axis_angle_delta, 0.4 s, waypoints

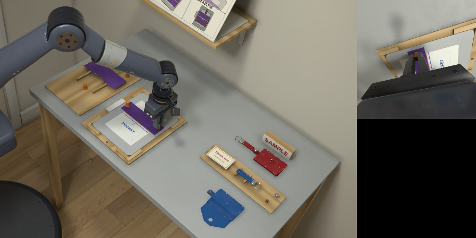R 544 -350 41, 0 0 -100, -100 -1 0, 11. Base. Camera -298 -1020 1212, 56 40 -73, 67 -73 13

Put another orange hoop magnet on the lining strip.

position: -0.1 0.0 -0.5; rotation: 0.05 -0.98 0.17 0.1; gripper: 0.0
base: 0.0 0.0 0.0
